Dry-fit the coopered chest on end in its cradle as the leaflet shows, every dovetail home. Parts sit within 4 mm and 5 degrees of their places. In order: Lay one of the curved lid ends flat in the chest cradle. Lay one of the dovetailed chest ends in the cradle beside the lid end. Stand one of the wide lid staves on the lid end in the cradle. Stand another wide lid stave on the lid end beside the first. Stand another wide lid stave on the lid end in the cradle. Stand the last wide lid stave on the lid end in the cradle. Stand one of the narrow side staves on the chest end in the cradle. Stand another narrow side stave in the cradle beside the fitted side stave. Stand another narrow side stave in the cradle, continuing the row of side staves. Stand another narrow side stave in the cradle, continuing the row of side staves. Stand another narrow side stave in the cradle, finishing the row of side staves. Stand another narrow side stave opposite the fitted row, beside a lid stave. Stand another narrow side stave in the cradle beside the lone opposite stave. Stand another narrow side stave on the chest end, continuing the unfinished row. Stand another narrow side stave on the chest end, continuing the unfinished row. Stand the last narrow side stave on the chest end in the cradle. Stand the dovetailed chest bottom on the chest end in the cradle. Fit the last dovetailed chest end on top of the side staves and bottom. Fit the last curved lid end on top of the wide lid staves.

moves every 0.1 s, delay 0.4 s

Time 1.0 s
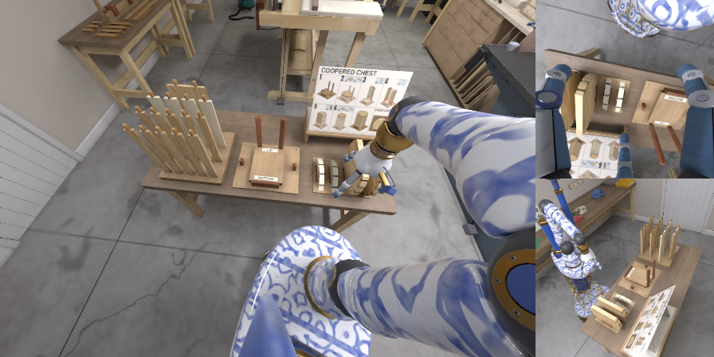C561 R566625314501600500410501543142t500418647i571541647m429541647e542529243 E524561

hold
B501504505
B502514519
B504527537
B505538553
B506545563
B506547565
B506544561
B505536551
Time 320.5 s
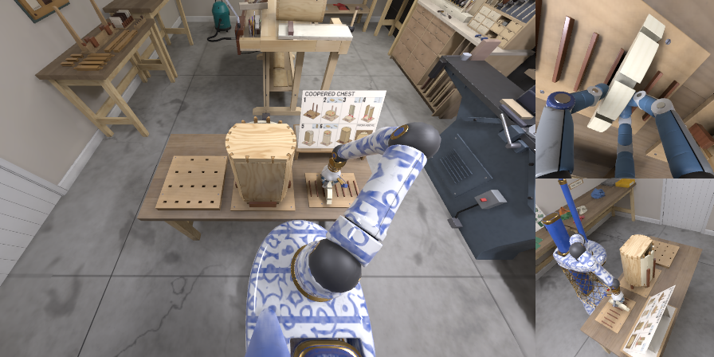C559 R576708368501600500400501503013t500469646i505504645m495504645e583579320 E500558

hold
R499487499500500502500
R497472499500500504500
R496456498500499506500
R495445497499499507500e511475469
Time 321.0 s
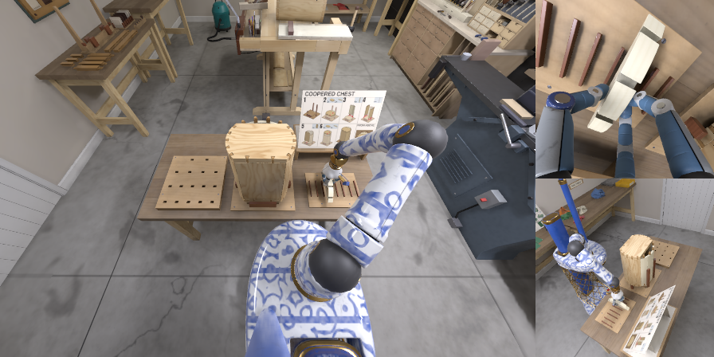C559 R576705368501600500400501503013t500469646i505504645m495504645e583577319 E500558

R495436497499500509500
R494433497499500509500
R493433498499499509500
R492433498499499510500
R489434498499499512500
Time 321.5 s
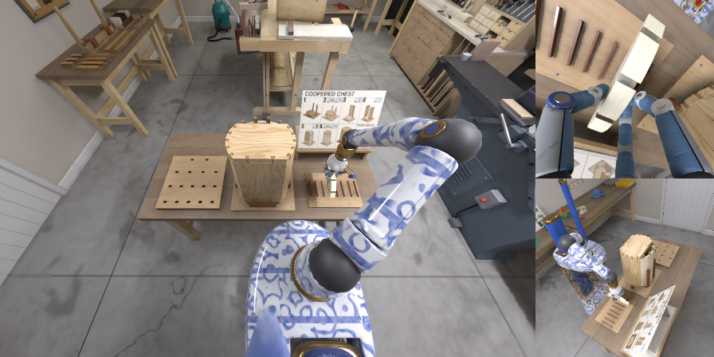C559 R574681367490600500401490502013t500469646i505504645m495504645e587566306 E500558

R483435499499499513500
R475439500498499514500e499492486
R468442501498499516500
R461447501498499518500
R456450501498499519500
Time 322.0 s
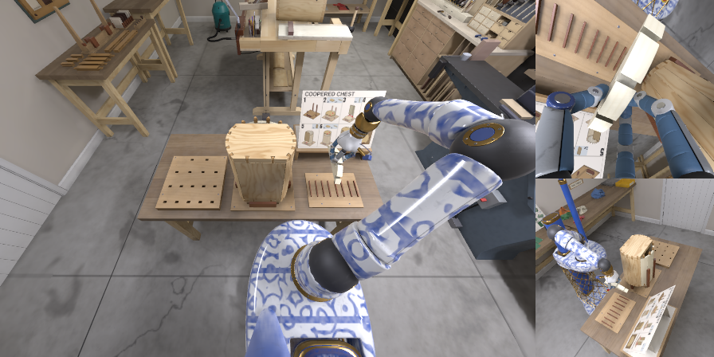C559 R568647366473596499404473501013t500469646i505504645m495504645e585555292 E500558

R454453502498499519500
R453454502498500520500
R449458502499500520500
R446464502499499518500
R441478502499499516500
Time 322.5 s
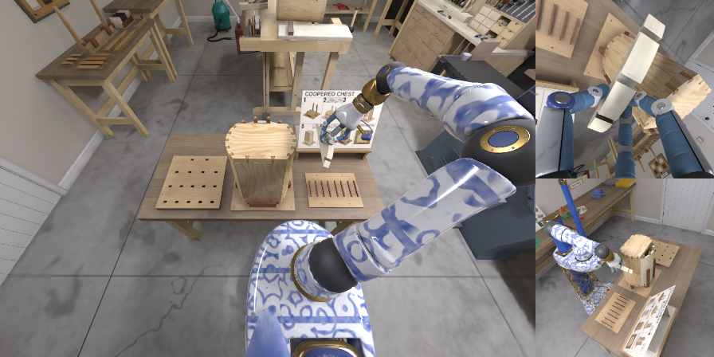C559 R547619367446584497416446501013t500469646i505504645m495504645e584552289 E500558

R436493501499500513500
R435507500499500510500
R437516500499500508500
R445521500499500506500
R457523500500501504500
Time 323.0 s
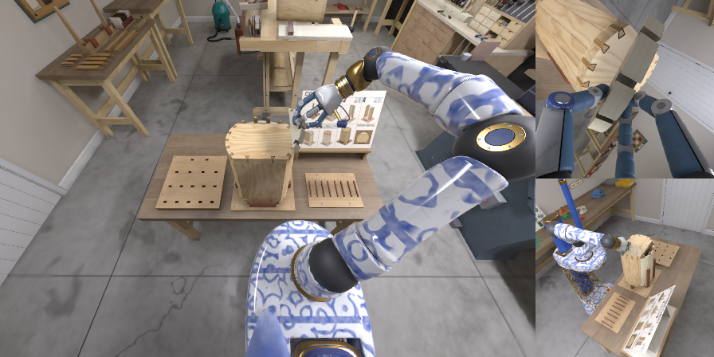C559 R513604368423564495436423501013t500469646i505504645m495504645e583553293 E500558

R475521500
R491518500
R499510500
R500504500
hold
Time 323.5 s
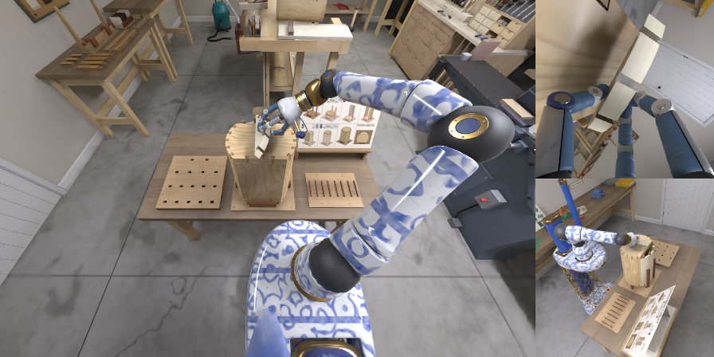C559 R492613369419558494442419501013t500469646i505504645m495504645e580557303 E500558

hold
Rt500515495i483489488m516490488
Rt500499500i499500500m501500500
Ri501500500m499500500
Rt500498500i501500500m499500500
Rt500499500i501500499m499500499
Rt500497500i502500499m498500499
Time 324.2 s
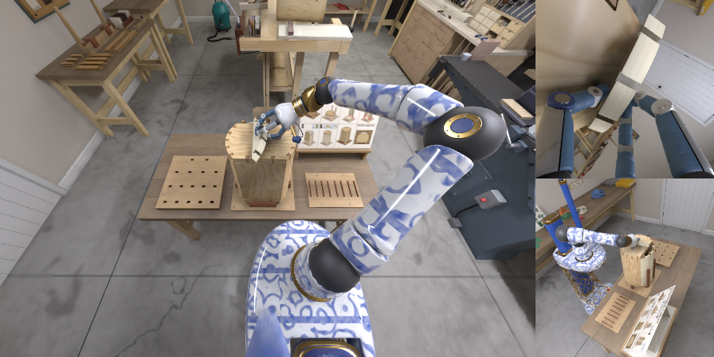C559 R492616369419558495442419501014t500469646i505505646m495505646e580558304 E500558

Rt500490500i513506499m488506499
Rt500481500i526513499m474512499
R500501500t500472500i531516499m469516499
Rt500464500i525514501m474514501
Rt500458498i519510501m481511501
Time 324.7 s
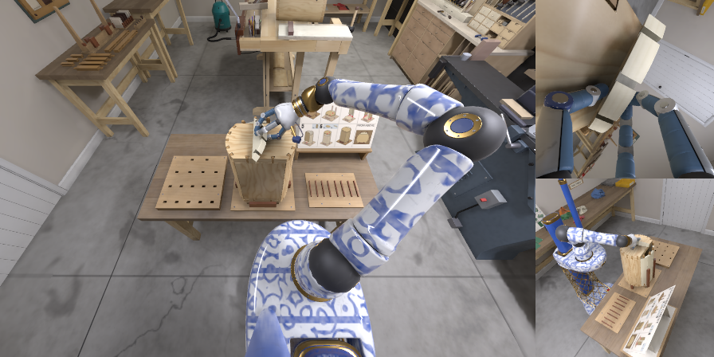C559 R491616369419558495442419501022t500467645i509507646m491507646e580558304 E500558

Rt500447494i515508501m485509501
R503506501499500500500t500444492
R503507501t500443490m494503500
Rt500444489
hold
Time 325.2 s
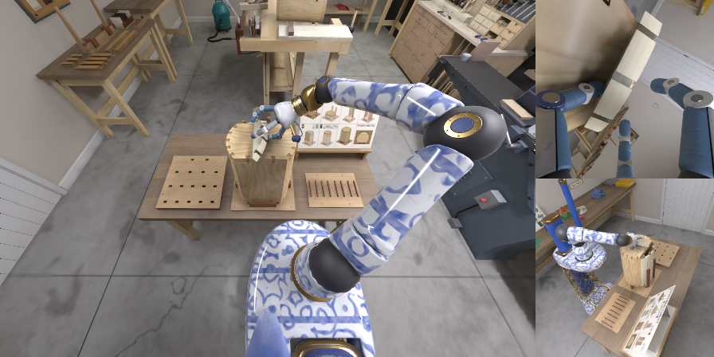C559 R491615369419558495442419501080t500459645i544525647m456526647e580558304 E500558

hold
R504511501
Rt500446488
hold
R505511501
hold
R507511501
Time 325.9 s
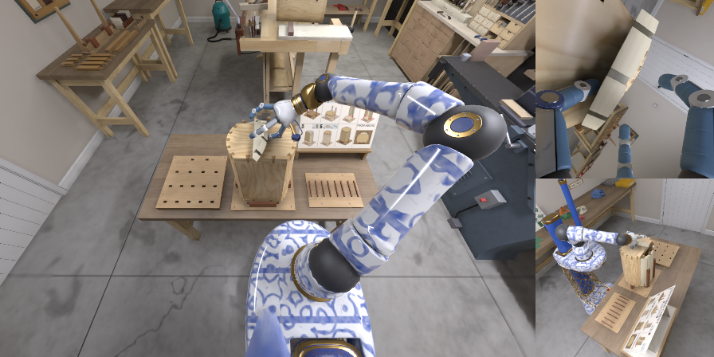C558 R491614369419558495442419501090t500455646i550529646m450529647e580557304 E500558

R510510501t500447488
R513509500
R516508500
R517508501
R518508501t500448489
R517507501
R515505502
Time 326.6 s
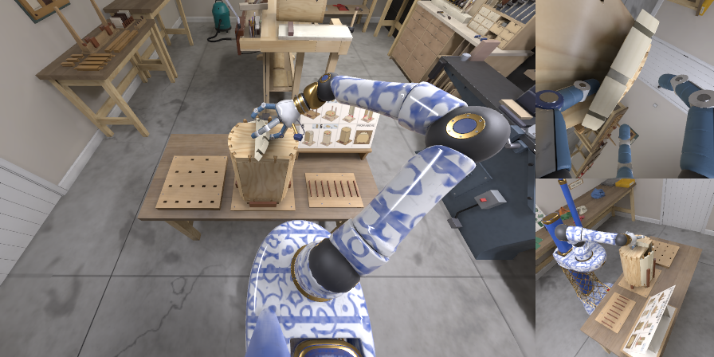C558 R494613369419558495442419501091t500455645i550529646m450529647e581557302 E500558

R510502501500501494500
R507497500502503484500
R502494499503504473500
R496492499502504466500
R487492499502502463500t500483494
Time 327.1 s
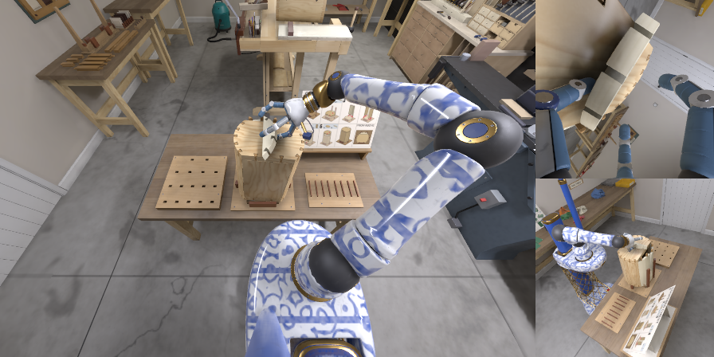C558 R500611369419559495441419501095t500448645i550529646m450529647e582555299 E500558

R478491499501501462500t500514506
R475494500501500464500t500523508
R477499501501500468500t500525508
R484502501501501477500t500516504
R492502500501501488500t500509502
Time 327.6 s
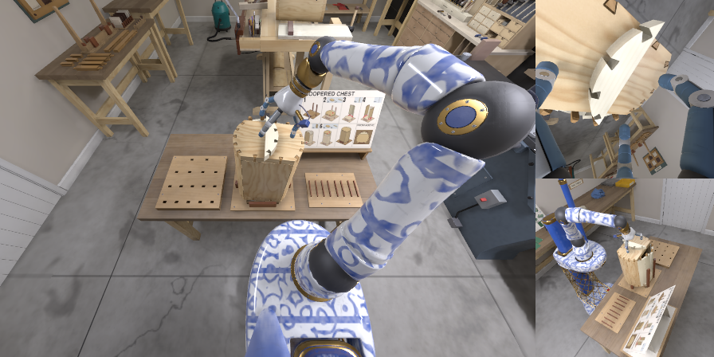C559 R499608368461592500408461502123t500407638i550529646m450529647e553539295 E500558

Rt500506501
R500500500t500505500
Rt500505500
R495501500500499500500t500505500
R488502501500498501500t500503500
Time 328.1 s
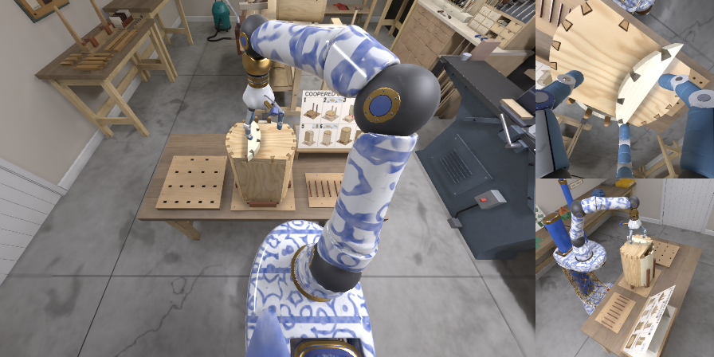C559 R492608368500600500400500503103t500436647i550529646m450529647e540541302 E500558

R483502502500497501500
R482502502500497500500
R486502501500497500500
R493501500
hold
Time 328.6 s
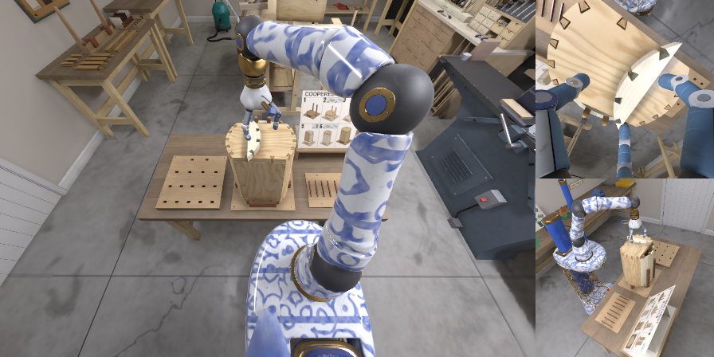C559 R488608369500600500400500501099t500442647i550529646m450529647e538542305 E500558

hold
hold
R500511500t500504500i495498500m505498500
R500523500
R500527500t500504500i495497500m505498500
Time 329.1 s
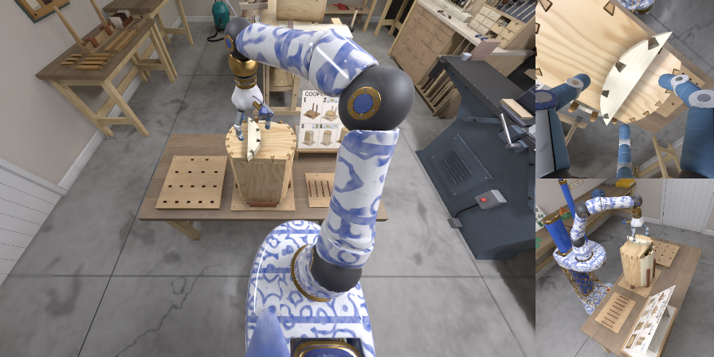C559 R484609369500600500400500498099t500442647i550529646m450529647e537544307 E500558

R500524500t500503500i496497500m504497500e504505507
R501515500i496497500m504497500
Rt500502500i496497500m504497500
Rt500503500i495498500m504497500
Rt500505500i496498500m504498500
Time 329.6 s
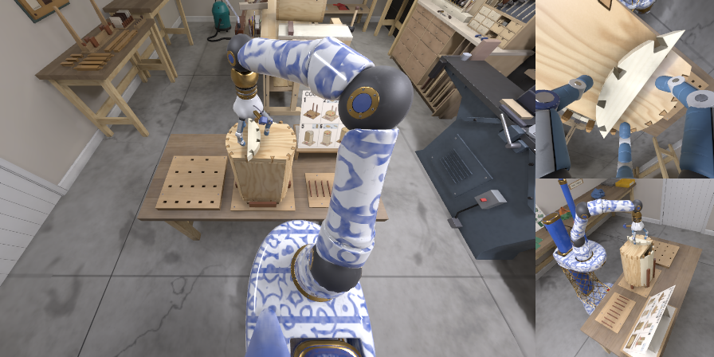C559 R484619369500600500400500498089t500446647i545526646m455526646e538545309 E500558

Rt500505500i496498500m504498500
Rt500505500i496497500m504498500
Rt500505500i496497500m504498500
Rt500505500i496497500m504498500
Rt500505500i496498500m504498500
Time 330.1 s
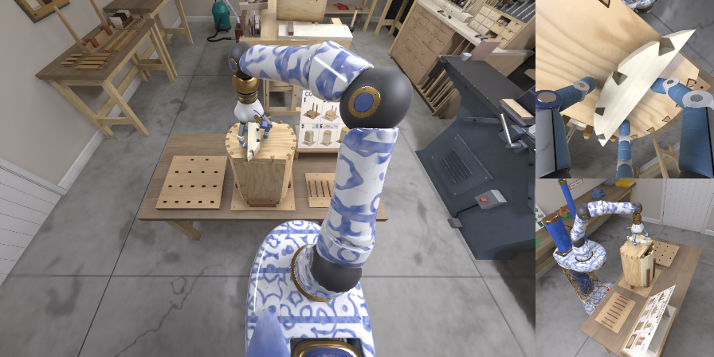C559 R484620369500600500400500498077t500452647i539523646m460523647e538545309 E500558

Rt500505500i496498500m504497500
Rt500505500i496498500m504497500
Rt500501500i496498500m504497500
Ri501500500m504497500
Rt500499500i501500500m501499500
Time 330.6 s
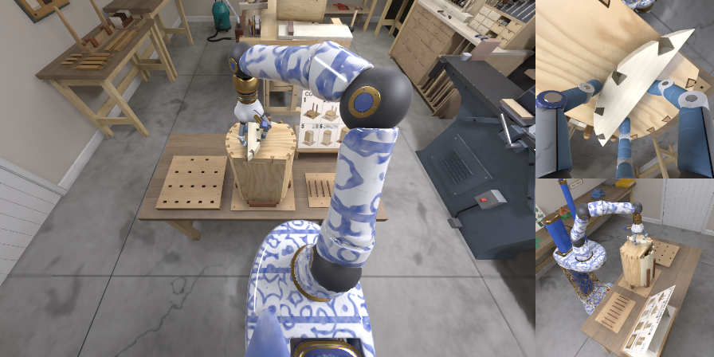C559 R484620369500600500400500498064t500458647i534519647m466520647e538545309 E500558

Rt500506499i495496499m504497499
Rt500511498i489493497m509494497
Rt500515496i485491495m513492495
Rt500514497i489492496m511492496
Rt500515496i492491497m508491497
Rt500514497i496490498m505490498
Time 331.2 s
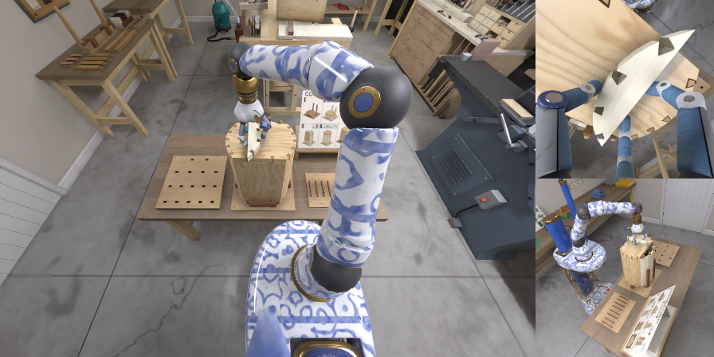C559 R484620369500600500400500498058t500459647i530518646m470518646e538545309 E500558

Rm504490498
R500498500
R501490502500496500500i497489498m503489498
R502483505500490500500
R506486512500477500500
R509494519500465500500i498489498m502490498
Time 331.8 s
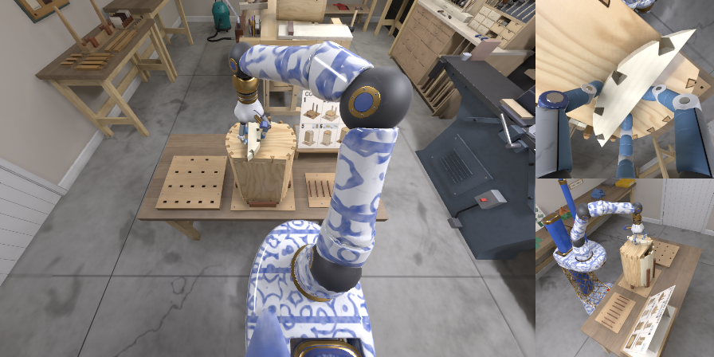C559 R484620369500600500400500498050t500460647i524517645m475517645e538545309 E500558

R511499523500458500500
R511500523500457500500i500489498m500490498
R511499522500457500500
R511499522500457500500
R510501525501457500500
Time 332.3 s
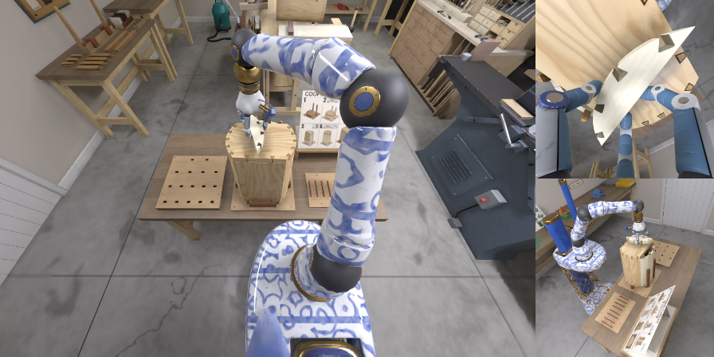C559 R487615375500600500408500460049t500459647i524516645m476516645e540550314 E500558

R508502527501458500500
R505504527501465500500i500490498m499490498
R502504524500474500500
R501503514500486500500
R500501505501495500500
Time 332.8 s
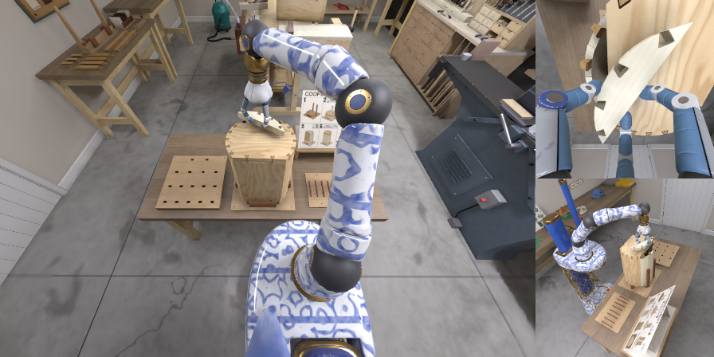C559 R493615389500600500470500404049t500459647i524516645m476516645e542559324 E500558

hold
hold
R498501498501500498500
R496502497501499497500
R495502496501499497500
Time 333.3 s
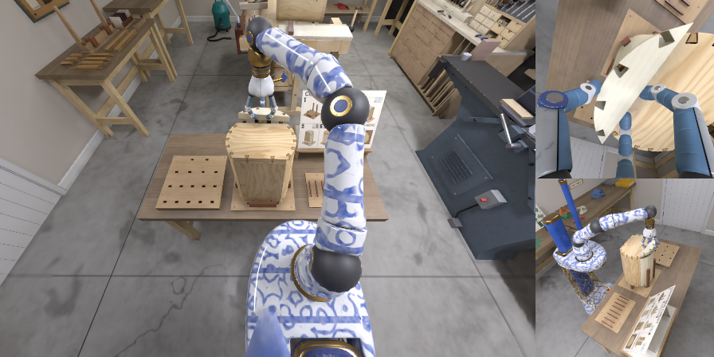C559 R494617396500600500495500400050t500459647i524516645m476515645e539565329 E500558

R496501497501500497500
R498500498
R499500499501500499500
hold
hold
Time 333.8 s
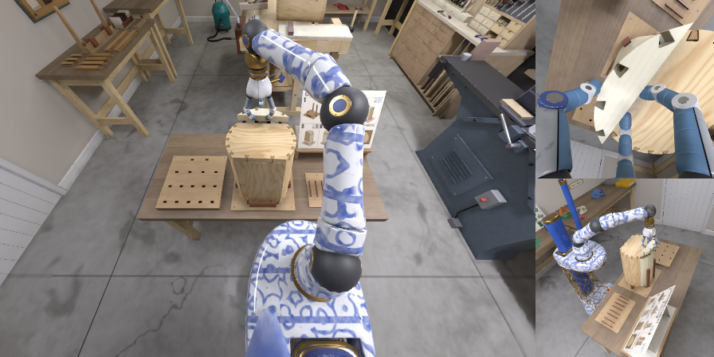C559 R492618395504600501496501400050t500459647i524516645m476515645e537564328 E500558

R500500499
R500501498e504502502
R500502498e504502502
R500502500
R500502500
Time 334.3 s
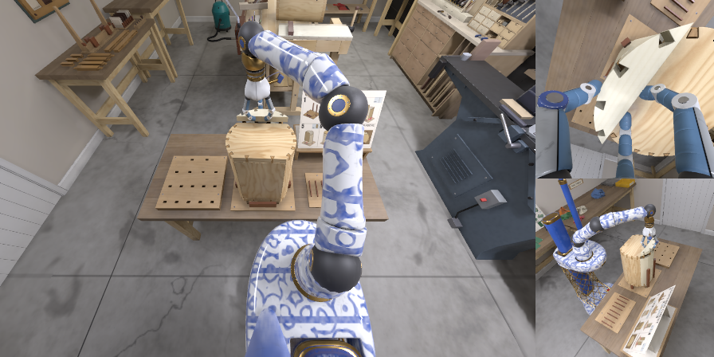C559 R492618394505600502496503400050t500459647i524516645m476515645e537563328 E500558

R500502500t500516496i501490499m499491500
R500503500
R500503500
R500503500
R500504500
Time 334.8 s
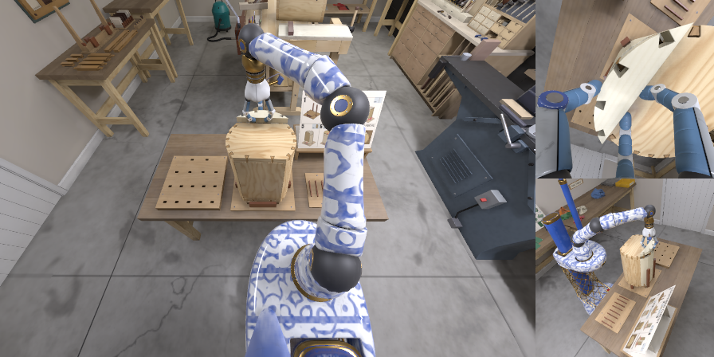C559 R492619394505600502495503400050t500459647i524516645m476515645e538564328 E500558

R500504500
R500504500
hold
hold
Rt500512497i500493499m500493499
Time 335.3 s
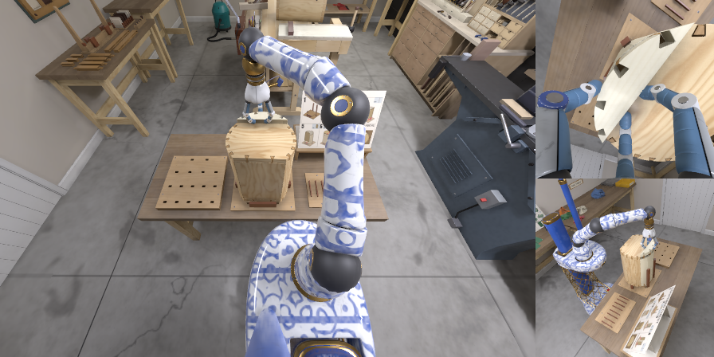C559 R492621394505600502495503400050t500459647i524516645m476515646e539565329 E500558

Rt500504500i500497500m500498500
Rt500499500i501500500m499500500
Rt500499500i501501500m498501500
Rt500499500i502501500
Rt500498500i503501500m497501501
Rt500495500i508503501m491504501
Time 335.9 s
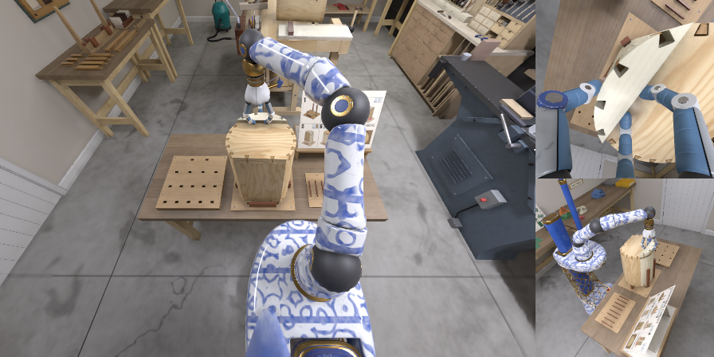C559 R492622394505600502495502400051t500457647i524516645m476516645e539565329 E500558

Rt500493499i513505501m484508501
Rt500496499m481509501
Rt500501499m482508500
Rt500504500m485507500
Rt500504500m488505501
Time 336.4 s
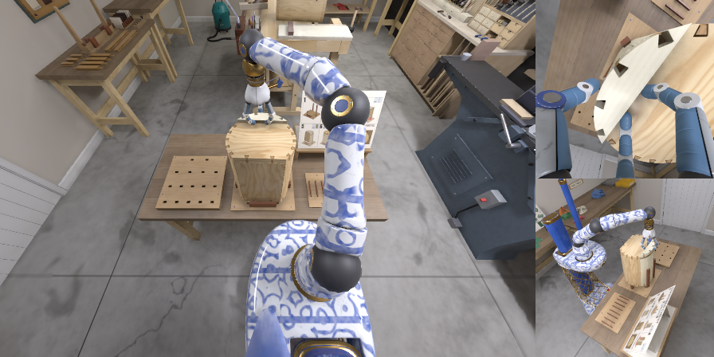C559 R492622394505600502495503400063t500452647i531519646m471518645e539565329 E500558

hold
Ri501500500m495502501
Rt500501500m497501501
Rm498501501
R500500500m499500501
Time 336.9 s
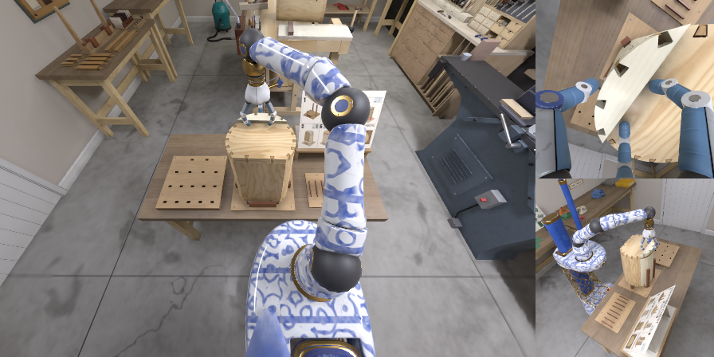C559 R492621394504600502496502400078t500455646i538522646m455525646e539565329 E500558

R500492499m500500502
R500484497500500500500m501500501
R502484488499501502500m505498500
R505492480498501504500m506498499
R505502482
R503508488499501502500
R500511495m501499500
R500511499
